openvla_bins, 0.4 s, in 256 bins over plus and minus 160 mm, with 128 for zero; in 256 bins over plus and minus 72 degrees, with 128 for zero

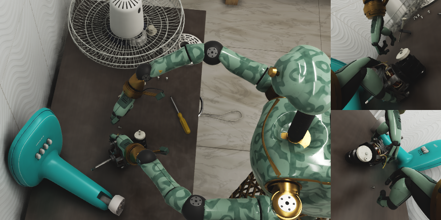R -146 24 1790, -16 38 91, -66 64 -39, 9, tips 14 24 91, 15 54 91, 5 37 63. L -133 128 1735, -17 40 90, 61 76 -22, 71, tips 4 1 103, 19 -84 106, 4 -81 105. Camera 1615, 3 -50 -86

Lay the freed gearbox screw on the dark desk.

124 144 140 128 129 131 28 128 128 128 128 128 128 128 128 128 128 128 128 128 128 128 177 128 128 128 128 128 128 128 128 128
